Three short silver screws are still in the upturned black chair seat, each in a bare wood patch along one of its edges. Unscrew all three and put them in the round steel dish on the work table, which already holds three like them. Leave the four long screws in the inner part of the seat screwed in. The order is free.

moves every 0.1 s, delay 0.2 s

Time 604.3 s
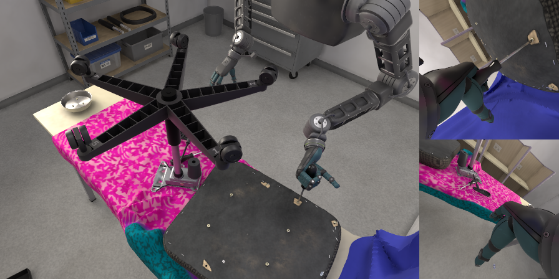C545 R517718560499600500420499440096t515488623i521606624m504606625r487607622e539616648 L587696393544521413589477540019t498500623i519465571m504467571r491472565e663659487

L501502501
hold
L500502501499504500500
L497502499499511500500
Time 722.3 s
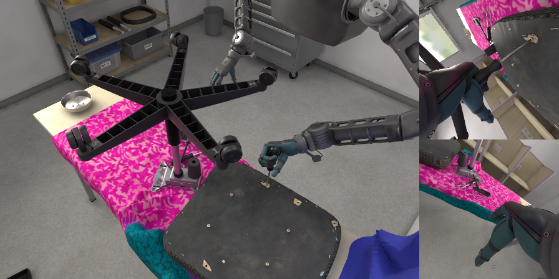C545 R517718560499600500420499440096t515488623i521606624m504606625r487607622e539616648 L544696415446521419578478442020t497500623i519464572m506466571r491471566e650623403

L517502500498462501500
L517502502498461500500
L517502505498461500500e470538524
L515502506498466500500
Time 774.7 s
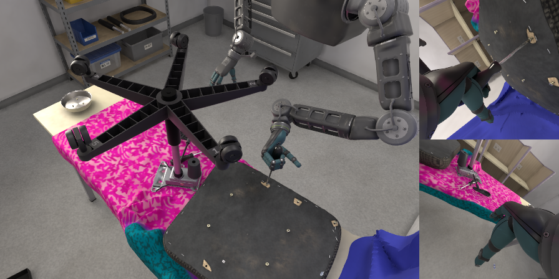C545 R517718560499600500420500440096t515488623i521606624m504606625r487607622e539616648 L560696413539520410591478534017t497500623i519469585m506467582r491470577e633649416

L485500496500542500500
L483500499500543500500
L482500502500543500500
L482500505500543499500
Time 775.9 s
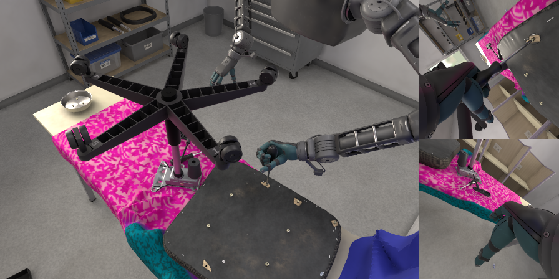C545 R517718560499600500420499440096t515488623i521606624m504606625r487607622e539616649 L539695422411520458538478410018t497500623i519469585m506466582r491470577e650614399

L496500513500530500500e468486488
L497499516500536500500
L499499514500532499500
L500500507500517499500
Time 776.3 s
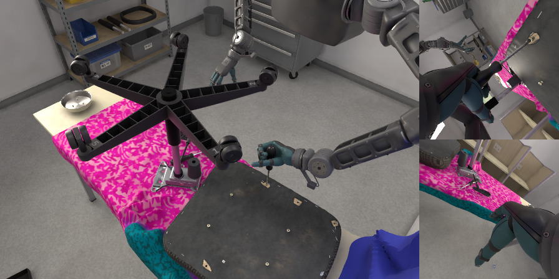C545 R517719560499600500420499440096t515488623i521606624m504606625r487607622e539616648 L537696428402519498498477403018t497500623i519469585m506466582r491470577e640608395

L500500503500505499500
hold
hold
L500500500i500500496m500500495r500500496
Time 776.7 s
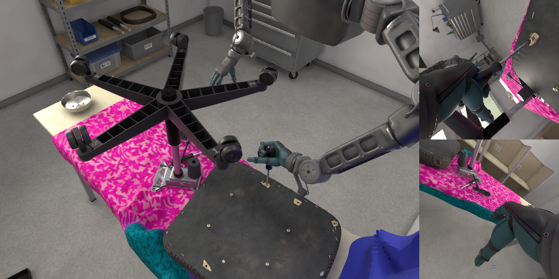C545 R517718560499600500420500440096t515488623i521606624m504606625r487607622e539616648 L537696432404521520476477406018t497500623i519469585m506466582r491470577e629604392

Lm499502492r500502492
Li500500496m499502492r500502492
Li500500496m500500494r500501494
Li500499496m500499496r500500494
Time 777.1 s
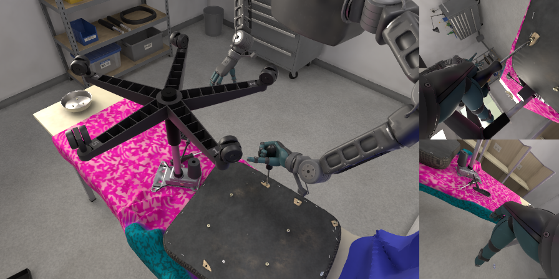C545 R517718560499600500420500440096t515488623i521606624m504606625r487607622e539616648 L537696432404521520476477406017t497500623i519469582m506467578r491470574e629604392

Lm500499496r500500494
Li500499497m500499496r501500494
Li500499497m500499496
Li500499497r501499495
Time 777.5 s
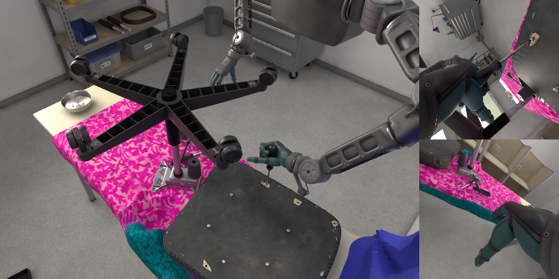C545 R517718560499600500420500440096t515488623i521606624m504606625r487607622e539616648 L538696432404521520476477406018t497500623i519468577m505467572r491472568e629604392

Li500499497
Li500498497
hold
L499500499500497501500
L498500494500484501500i500498497
L499501488500472501500
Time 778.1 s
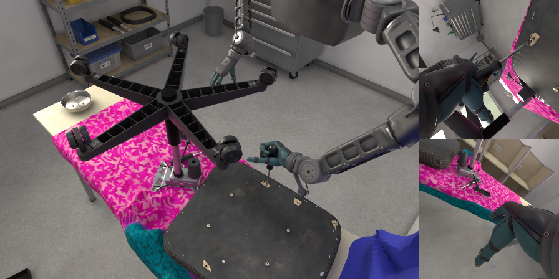C545 R517718560499600500420500440096t515488623i521606624m504606625r487607622e539616648 L538696432404521520476477406019t497500623i519466573m506467571r492472567e629604392

L502501486500469501500
L503501487500470501500
L504501489500472501500
L506501490500474501500
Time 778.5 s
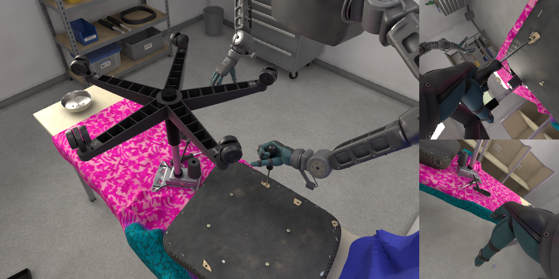C545 R517718560499600500420500440096t515488623i521606624m504606625r487607622e539616648 L537695427403520488507478403019t497500623i519465572m506467571r492472567e640608395

L506501490500474501500e517516511
L507501490500472501500e513518511
L509502490499469501500e506519509
L511502490499467501500
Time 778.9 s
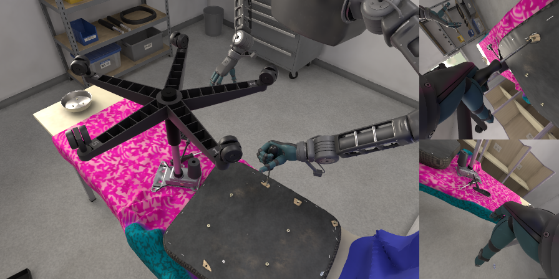C545 R517718560499600500420500440096t515488623i521606624m504606625r487607622e539616648 L539695421413520456540478411019t497500623i519465572m505467571r492472567e650614399

L513502491499464500500
L514502492499462500500
L515502495499462501500
L516502497499462501500
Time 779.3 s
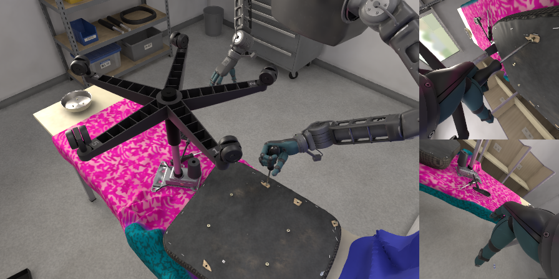C545 R517718560499600500420500440096t515488623i521606624m504606625r487607622e539616648 L544695415446521419579478442019t497500623i519465572m505467571r492472567e650622403

L517502499498462501500
L517502502498462500500e472540521
L516502505498461500500e469538523
L514502505498466500500
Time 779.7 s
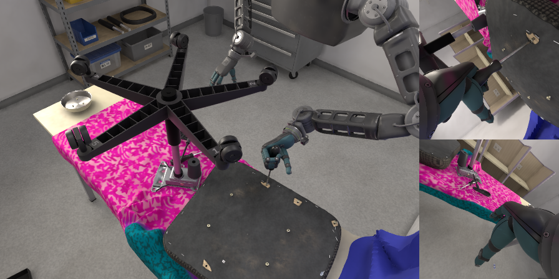C545 R517718560499600500420499440096t515488623i521606624m504606625r487607622e539616648 L553695412496522402597478491019t497500623i519465572m505467571r492472567e643636408

L509502505498480500500
L504502502498492500500
hold
hold
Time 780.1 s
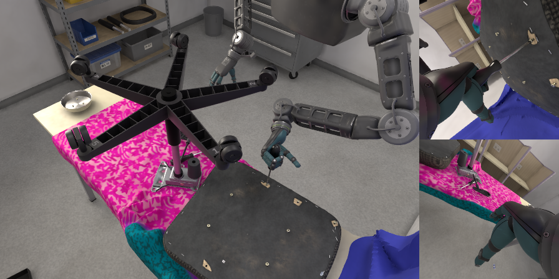C545 R517718560499600500420499440096t515488623i521606624m504606625r487607622e539616648 L560695414537523410592477532019t497500623i519465572m505467571r492472566e634648416

Li500501503m500500506r500500506
Li500501504m500498508r500499508
Li501500504m500498508r500499508
Li501500504m500499506r500498507
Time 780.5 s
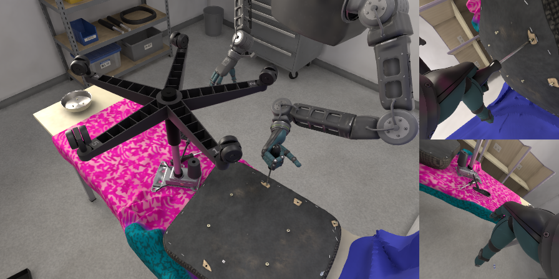C545 R517718560499600500420499440096t515488623i521606624m504606625r487607622e539616648 L560695414539523411591478534019t497500623i519465573m505467572r492472567e634648416

Li500501503m500502502r500501503
Lm500503502r500501503
Li500502502m500501501r500500501
Li500502502
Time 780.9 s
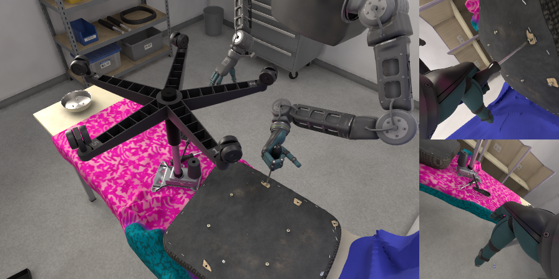C545 R517718560499600500420499440096t515488623i521606624m504606625r487607622e539616648 L560696414539521410591478535019t497500623i520466578m505466581r492471577e633649416

Li500502502r499498500
Li500501503
Li500501503
Li500500503
L499500500500503500500i500500502
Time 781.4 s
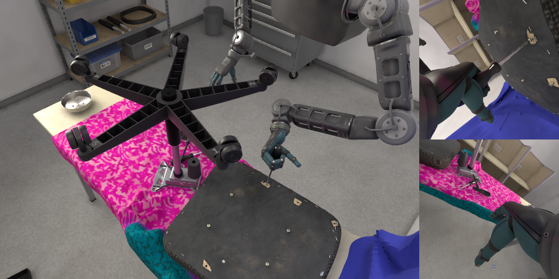C545 R517718560499600500420500440096t515488623i521606624m504606625r487607622e539616648 L560696414539521410591478535017t497500623i520469583m505467582r491470578e633649416

L493500498500517500500
L486499495500533499500i500500501
L484499495500541499500
L483499498500542500500
L482500502500543500500
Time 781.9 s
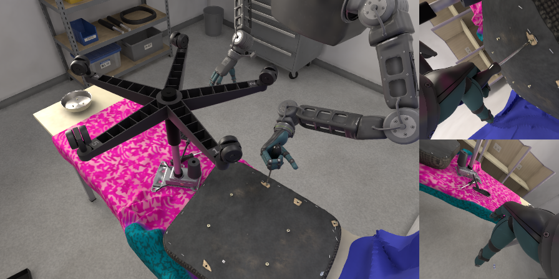C545 R517718561499600500420499440096t515488623i521606624m504606625r487607622e539616648 L556696413517521404597478512017t497500623i520469585m505467582r491470578e638643412

L482500505500543500500
L484499508501543500500e516462487
L485499510501542500500
L489500509500536499500
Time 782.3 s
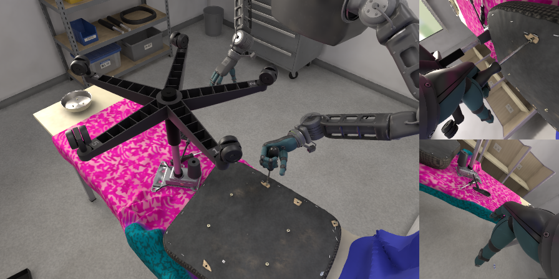C545 R517718560499600500420500440096t515488623i521606624m504606625r487607622e539616648 L547695413464520409589478460017t497500623i520469585m505467582r491470578e649626404

L493501509500530499500e498483493
L493500509500527499500e489483490
L493500508500526499500e483483488
L495500509500526500500e479485488
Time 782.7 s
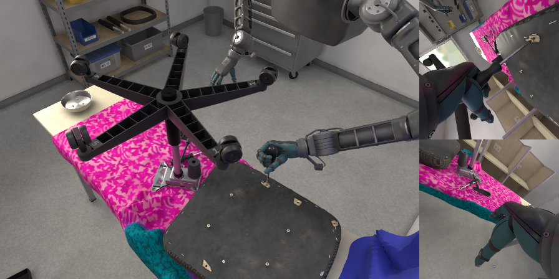C545 R517718560499600500420500440096t515488623i521606624m504606625r487607622e539616648 L540695420419520446550478417017t497500623i520469585m505467582r491470578e652616401

L496500510500526500500e476487489
L496499513500530500500e470487489
L497499517500536500500e458485488
L499500514500532499500e457485490
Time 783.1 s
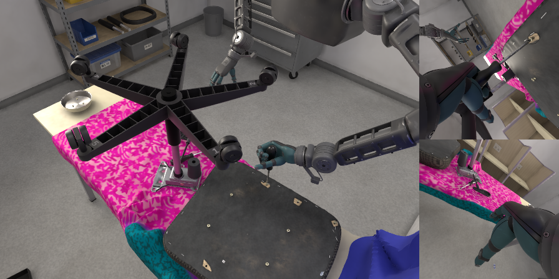C545 R517718560499600500420499440096t515488623i521606624m504606625r487607622e539616649 L537695425404520480516477404017t497500623i520469585m505467582r491470578e643609396

L500500507500517499500e475491495
L501500503500505499500e493498499
hold
hold
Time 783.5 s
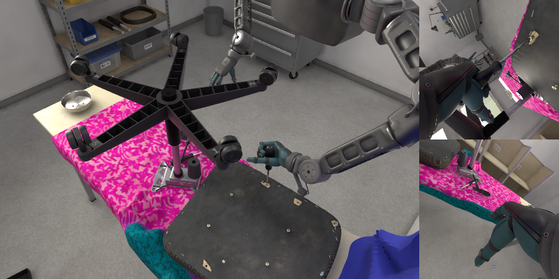C545 R517718560499600500420499440096t515488623i521606624m504606625r487607622e539616649 L537695431404520519476477406017t497500623i520469585m505467582r491470578e629604392

hold
hold
Li500500496m500500495r500501494
Li499501495m500502493r500502492
Li499500495m500501493r500502492
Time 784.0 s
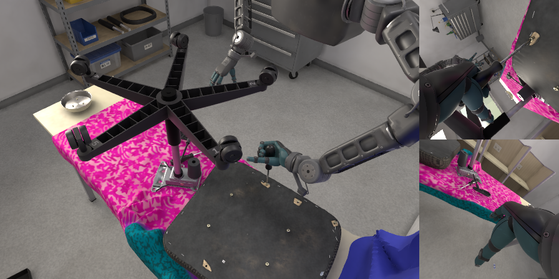C545 R517718560499600500420500440096t515488623i521606624m504606625r487607622e539616648 L537695432404521520476477406017t497500623i520469585m505467582r491470578e629604392

Li500500496m500500494r500500494
Li500499497r501500494
Li500499497m500498497r501500494
Li500499497m500498497r501500493
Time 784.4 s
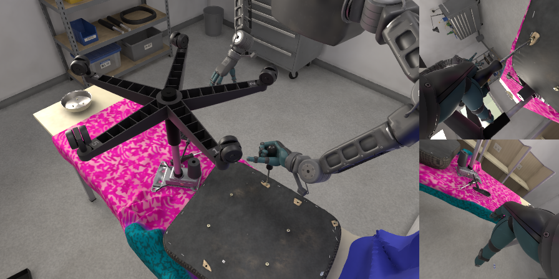C545 R517718560499600500420500440096t515488623i521606624m504606625r487607622e539616648 L537695432404521520476477406017t497500623i519469579m505468574r491472570e629604392

Li500499497
L499500500i500499497m500498497
Li500498498m501498497
Li500498498
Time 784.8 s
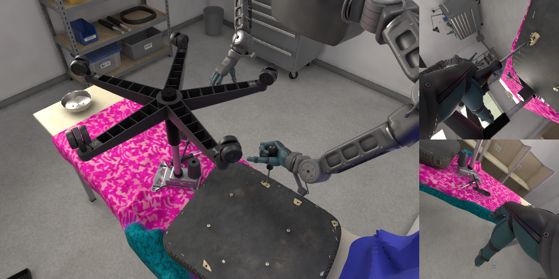C545 R517718560499600500420500440096t515488623i521606624m504606625r487607622e539616648 L537695432404521520476477406018t497500623i519467574m505467571r492472567e629604392

Li501498498
L500500499500497501500
L499500493500485501500
L500501487501472501500i500499496
L503502486501468501500
L504502487500470501500
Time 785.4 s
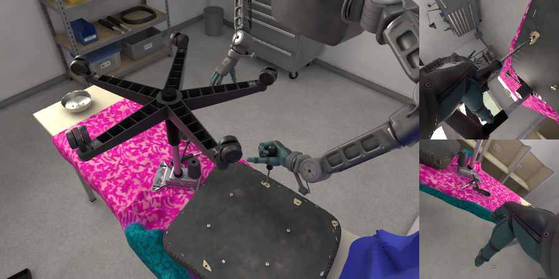C545 R517718560499600500420499440096t515488623i521606624m504606625r487607622e539616648 L537695431403521516480477405019t497500623i520465573m506466571r492472567e632605393

L505502489499472501500
L506502490499474501500
L507502490500474501500e518516511
L507502490500472501500e514519511
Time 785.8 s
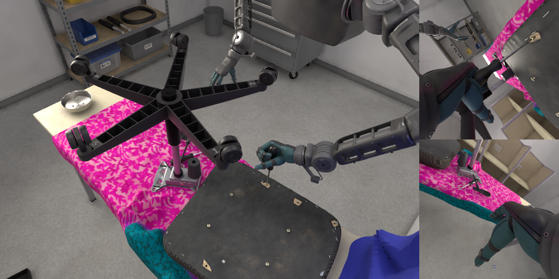C545 R517718560499600500420500440096t515488623i521606624m504606625r487607622e539616648 L537695423407520469527478406020t497500623i520465572m506466571r492472566e646611397

L510502490500469501500e507520510
L511502490499466501500
L513503491499464500500
L515503493499463500500
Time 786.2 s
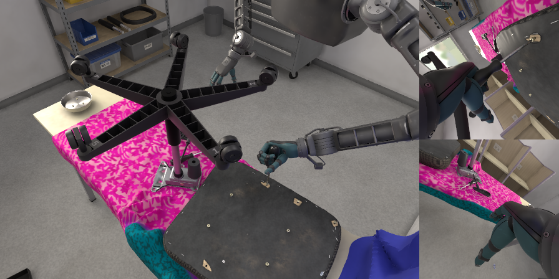C545 R517718560499600500420499440096t515488623i521606624m504606625r487607622e539616649 L541695417427521435561479424020t497500623i520465572m506466571r492472566e652617401

L517503495499462500500
L517503498498461500500
L517503500498461500500e474540517
L517503502498462500500
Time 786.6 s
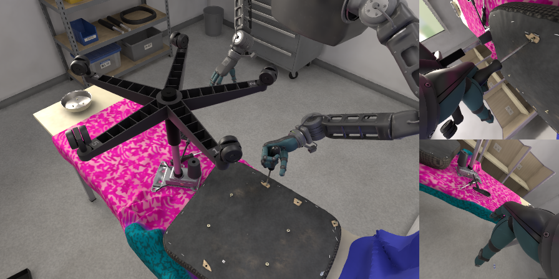C545 R517718560499600500420500440096t515488623i521606624m504606625r487607622e539616648 L548695413469522407591478465019t497500623i520465571m506466571r492472566e647628405

L517503504498462500500
L515503506498466500500
L510502505498480500500
hold
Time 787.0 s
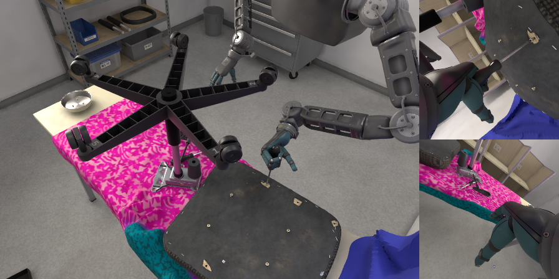C545 R517719560499600500420499440096t515488623i521606624m504606625r487607622e539616648 L557695412522522405596478518019t497500623i520465571m506466571r492472566e637644412

L502502500498498499500
hold
hold
L498501501498507499500
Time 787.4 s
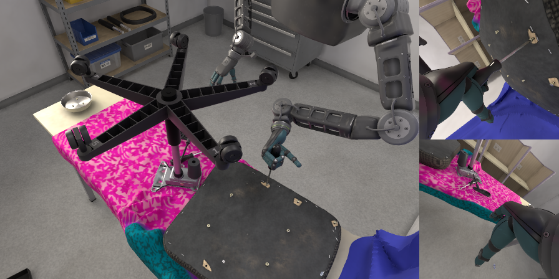C545 R517718560499600500420499440096t515488623i521606624m504606625r487607622e539616648 L560695413539522410591478534019t497500623i520465571m506466571r492472566e634648416

L496501500498512499500
L499501498499509500500
L499500499499504500500
L500499500
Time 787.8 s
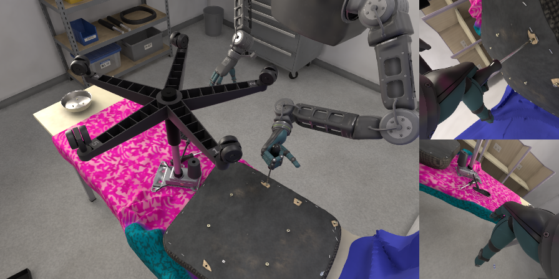C545 R517718560499600500420499440096t515488623i521606624m504606625r487607622e539616648 L559695413531522407594478526019t497500623i520465571m506466571r492472566e635647415

L499498500
L500497500
L500496500
L500495500
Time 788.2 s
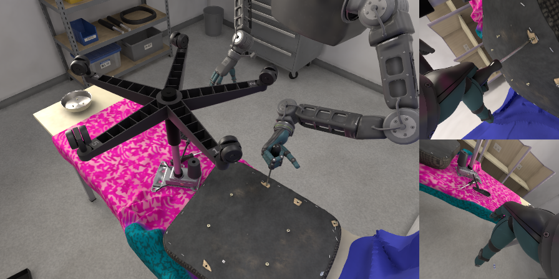C545 R517718560499600500420499440096t515488623i521606624m504606625r487607622e539616648 L559695413528522406595478523019t497500623i520465571m506466571r492472566e636645414

L500494500
hold
L500498500
hold
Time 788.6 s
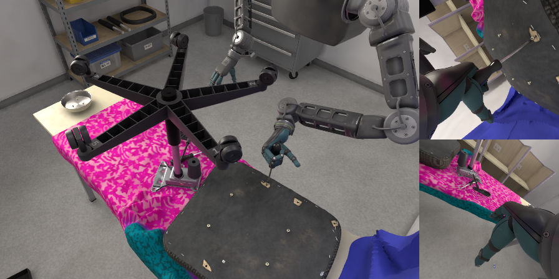C545 R517718560499600500420500440096t515488623i521606624m504606625r487607622e539616648 L559693413528521406595478523019t497500623i520465571m506466571r492472566e636645413

hold
L497497489505502500500
L493495479510505499500e509478483
L490497474513507499500
